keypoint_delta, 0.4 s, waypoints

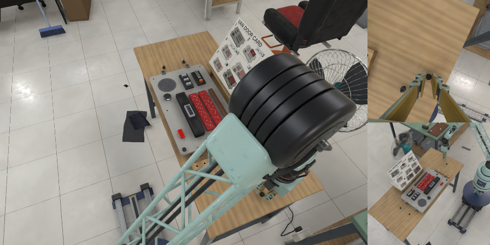R 350 994 314, 0 100 0, 59 0 -81, 18. Base. Camera 1036, 0 82 57, 100 0 0

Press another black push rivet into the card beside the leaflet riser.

R498459514505499492494499508 B500500500
